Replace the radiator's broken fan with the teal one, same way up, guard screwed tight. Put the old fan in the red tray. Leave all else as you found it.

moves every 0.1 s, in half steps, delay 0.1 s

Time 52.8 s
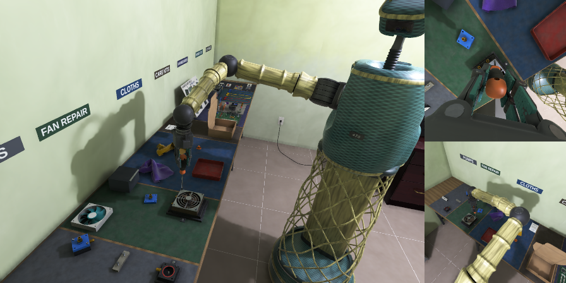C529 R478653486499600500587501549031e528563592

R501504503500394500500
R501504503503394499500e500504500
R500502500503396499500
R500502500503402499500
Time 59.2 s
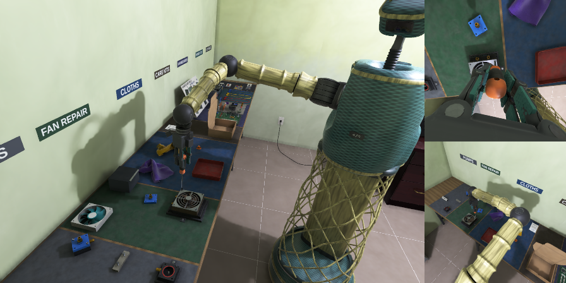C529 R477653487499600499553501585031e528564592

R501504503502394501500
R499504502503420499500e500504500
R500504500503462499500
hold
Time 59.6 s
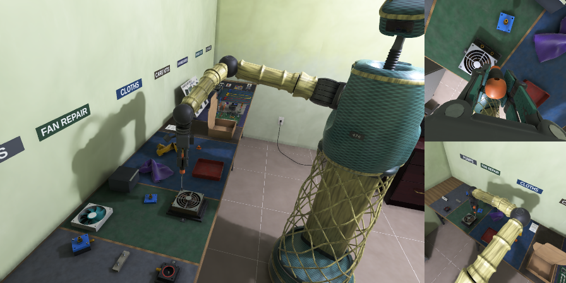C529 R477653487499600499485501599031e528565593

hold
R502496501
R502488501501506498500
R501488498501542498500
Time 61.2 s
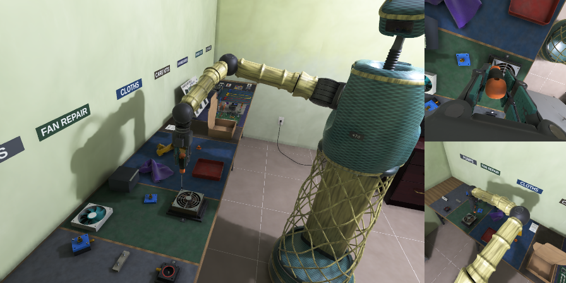C529 R477651486500600500596500471031e528562592

R499498497498604499500e499498497
R501498498498604499500
R502498501500606500500
R500498500500606500500e501494498
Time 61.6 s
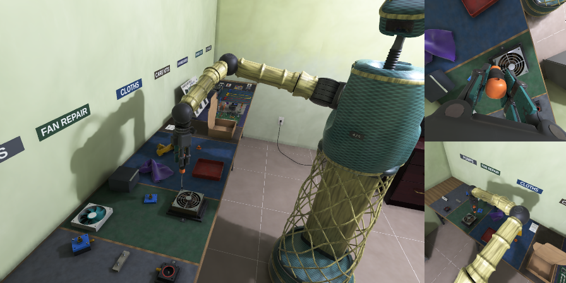C529 R477651486500600499547500412031e528561591

R500496500500604500500
R500498500498604499500e500498500
R502498501498604499500
R501500503499606497500e500500500
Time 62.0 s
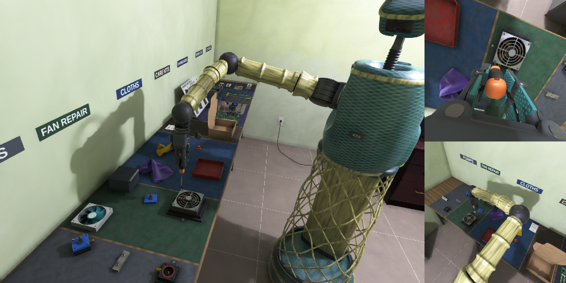C529 R476651486499600500472499404031e528560591

R502498501500604500500
R502498501500604500500
R503496499500602500500e501492498
R503496499500570500500
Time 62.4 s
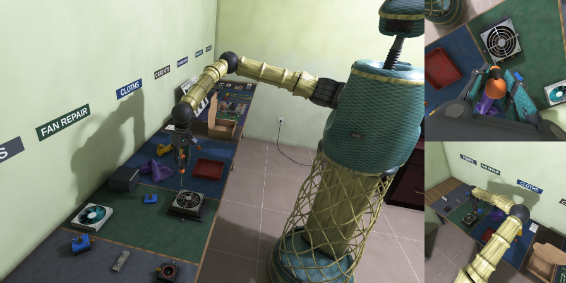C529 R476651487499600500413499451031e528558590

R502498501500528500500
hold
hold
R504498497500500500500
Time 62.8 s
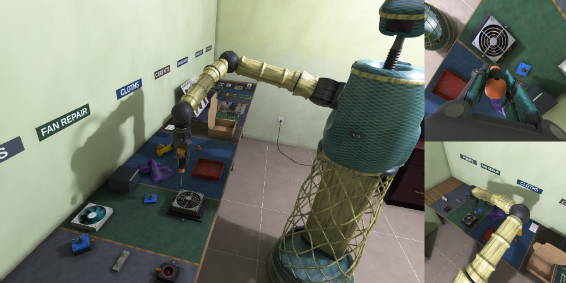C529 R476651487500600500402500481031e528558590

R504500495
R504506497
R503514499500494500500
R501510498500458500500
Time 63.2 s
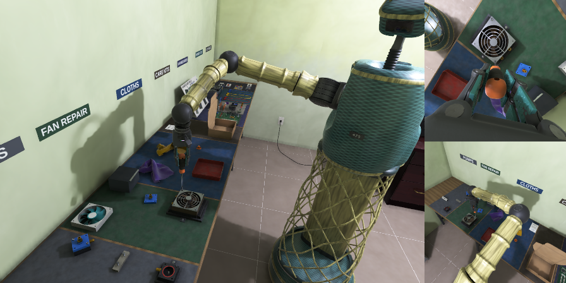C529 R477652486500600500402500481031e528558590

R501504498500418500500e499510502
R502504496500398500500
R501504498500394500500
R501504498500394500500e500508504
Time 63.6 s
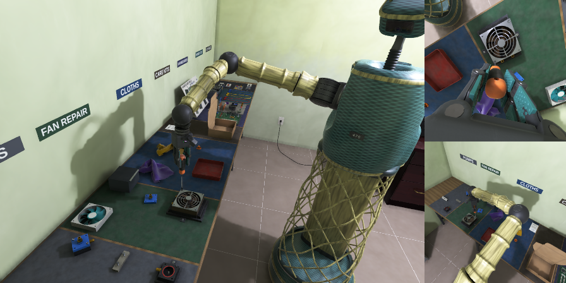C529 R477653486500600500422500437031e528559589

R502504496500394500500
R502504496499394502500e498514504
R504504497499394502500
R503504499497394501500
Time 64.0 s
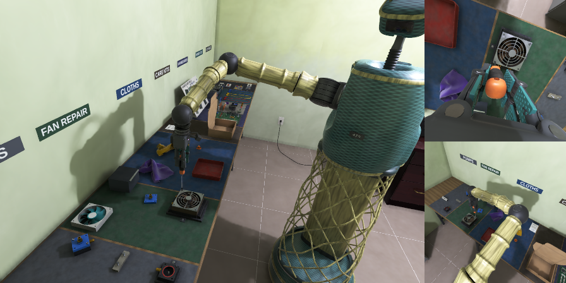C529 R477653486500600501489501401031e527560589

R503504499498394499500e501510507
R502504496498394499500
R504504497498394499500
R504504497497392501500e501508507
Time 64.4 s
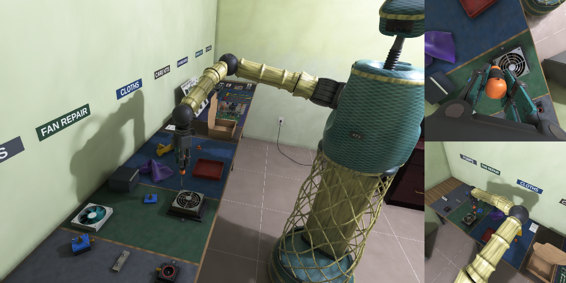C529 R477652486500600501562501421031e527561590

R504504500497392501500
R504504500498394499500e500514509
R503504499498394499500
R503504499499394497500
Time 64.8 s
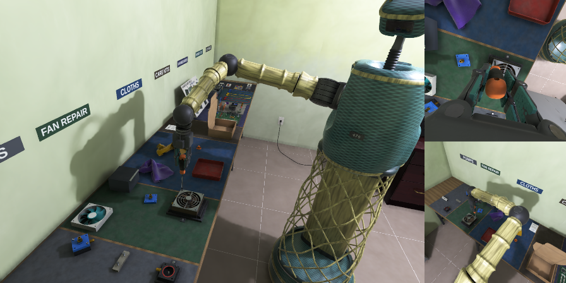C529 R477652486499600501599501488031e528562591

R502504501498394499500e500510504
R502504501498394499500
R502504501498392499500
R502504501500392500500e500510504
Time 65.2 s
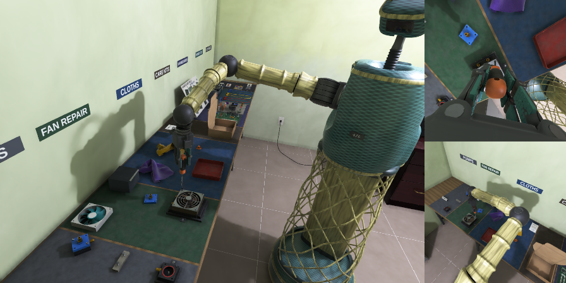C529 R478652486499600500579501561031e528563592

R502504501500394500500
R500504500501394498500
R499504502500396500500e500510504
R500504500498428499500
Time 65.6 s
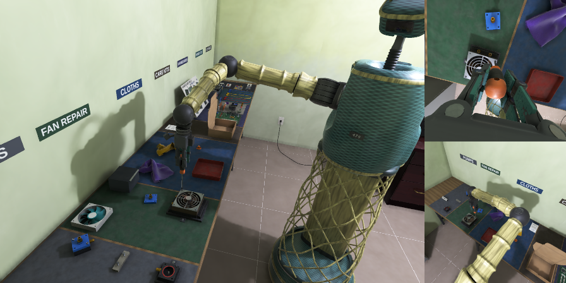C529 R477652486499600500513500599031e528564592

R502504501498470499500
hold
hold
R500494500
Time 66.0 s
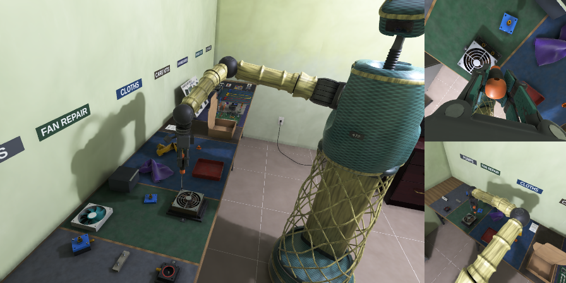C529 R477652487499600500481500598031e528565593

R500488500498506499500
R501488498498542499500
R504492497500582500500
R504496495500602500500e498498495
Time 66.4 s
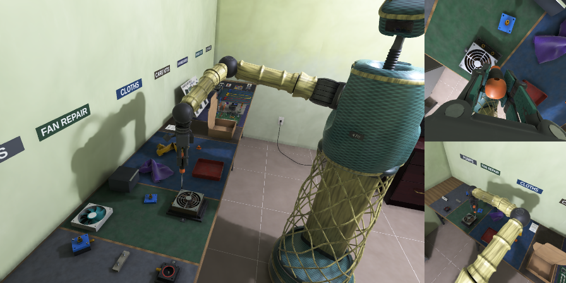C529 R477651487500600499494501600031e528565593

R504496495500604500500
R503500499501604498500
R501498498498604499500
R501498498500606500500e499500497
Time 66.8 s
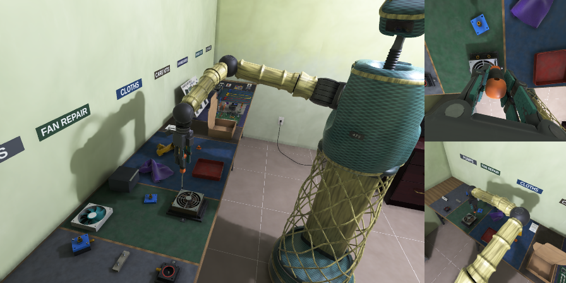C529 R478651486500600500564500576031e528563592

R502498496500604500500
R499498497500604500500
R499498497500604500500e500492496
R501496498498604499500
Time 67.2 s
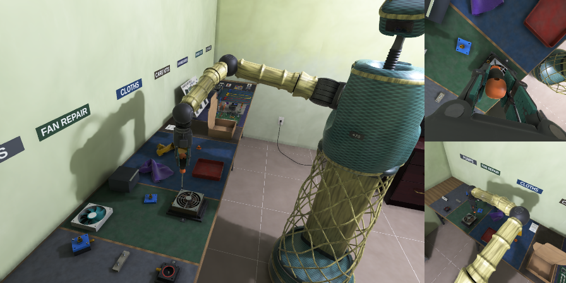C529 R477651486500600500600500509031e528562591

R501498498498604499500e500498500
R501498498500604500500
R501500498500606500500e500494496
R499498497500606500500
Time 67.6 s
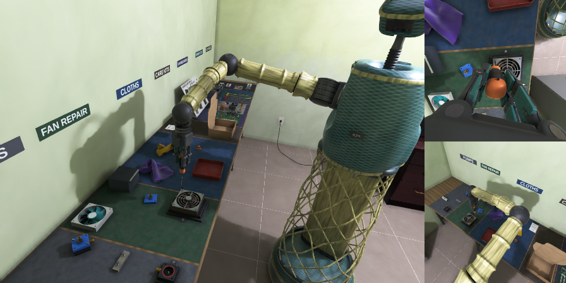C529 R477651486500600500577500437031e528561591

R500498500500604500500e500500500
R499496502498604499500
R501498503498604499500
R501498503500604500500e501492498
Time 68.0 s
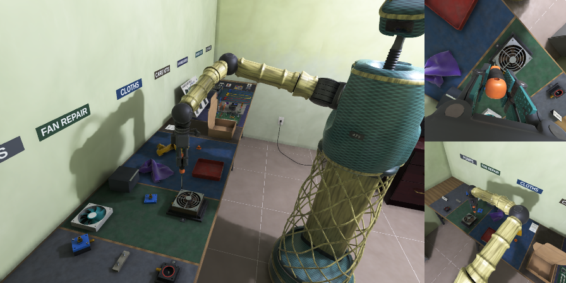C529 R477651486500600500510500401031e528560590

R502496501500604500500
R502500501500604500500e500498500
R502498501498606499500
R502498501498606499500
